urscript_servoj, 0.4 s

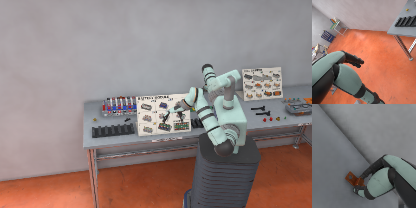R joints 120 98 140 83 -60 -30 -107, 92 -775 13, 0 0 -100, 32 -95 0, 7, tips 13 24 104, 13 52 105, 5 36 59. L joints 115 95 -54 110 144 -123 88, 399 298 456, 0 1 -100, -100 0 0, 81, tips 13 10 103, 18 -89 104, 3 -90 105. Torso joints 246. Base. Camera 471 1486 1287, 2 -85 -52, -100 -5 4
servoj([2.0936, 1.7170, 2.4463, 1.4450, -1.0436, -0.5290, -1.8712]) # right
rq_move(231) # right
set_thumb([0.013, 0.024, 0.104]) # right
set_index([0.013, 0.052, 0.105]) # right
set_middle([0.005, 0.036, 0.059]) # right
servoj([1.9987, 1.6496, -0.9476, 1.9129, 2.5151, -2.1525, 1.5371]) # left
rq_move(0) # left
set_thumb([0.013, 0.010, 0.103]) # left
set_index([0.018, -0.089, 0.104]) # left
set_middle([0.003, -0.090, 0.105]) # left
set_torso([0.246])
set_base([0.000, 0.000, 0.0000])

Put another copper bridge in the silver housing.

servoj([2.1206, 1.7006, 2.4047, 1.4539, -1.0487, -0.5413, -1.8461]) # right
rq_move(255) # right
set_thumb([0.014, 0.034, 0.102]) # right
set_index([0.015, 0.043, 0.102]) # right
set_middle([0.005, 0.036, 0.056]) # right
servoj([1.9970, 1.6504, -0.9473, 1.9133, 2.5140, -2.1509, 1.5355]) # left
